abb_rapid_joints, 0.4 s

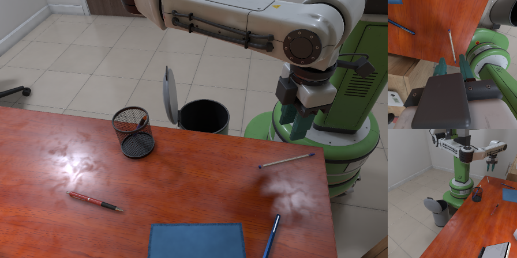R joints -64 80 -89 93 -100 92 -50, 148 454 873, 0 0 -100, 43 -90 0, 34. Torso joints 356. Camera 245 859 1278, 17 -66 -73, -98 -21 -4
MoveAbsJ [-63.6,80.0,-88.7,92.6,-100.1,91.9,-49.8], vmax, fine, tool0;
g_MoveTo 33.7;
Set_torso [356.2];

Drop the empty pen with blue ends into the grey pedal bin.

MoveAbsJ [-63.6,79.8,-88.3,92.6,-100.3,92.3,-49.8], vmax, fine, tool0;
Set_torso [320.8];
